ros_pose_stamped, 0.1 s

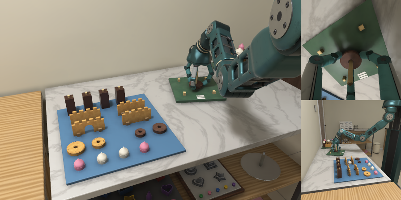R 565 -306 35, 2 1 -100, -100 2 -2, 52, tips 0 -34 152, 30 17 152, -30 17 152. Base. Camera -66 398 514, 69 -51 -52, -60 -80 0
pose: {position: {x: 0.5645, y: -0.3063, z: 0.0355}, orientation: {x: -0.701, y: 0.713, z: -0.004, w: 0.010}}
gripper: {position: 0.0518}
thumb: {thumb_x: 0.0000, thumb_y: -0.0343, thumb_z: 0.1522}
index: {index_x: 0.0296, index_y: 0.0171, index_z: 0.1520}
middle: {middle_x: -0.0295, middle_y: 0.0170, middle_z: 0.1521}
base: {forward: 0.0000, left: 0.0000, turn_left: 0.000}

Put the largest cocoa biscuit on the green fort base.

pose: {position: {x: 0.5646, y: -0.3064, z: 0.0293}, orientation: {x: -0.701, y: 0.713, z: -0.004, w: 0.010}}
gripper: {position: 0.0372}
thumb: {thumb_x: 0.0000, thumb_y: -0.0257, thumb_z: 0.1500}
index: {index_x: 0.0203, index_y: 0.0089, index_z: 0.1482}
middle: {middle_x: -0.0203, middle_y: 0.0089, middle_z: 0.1484}
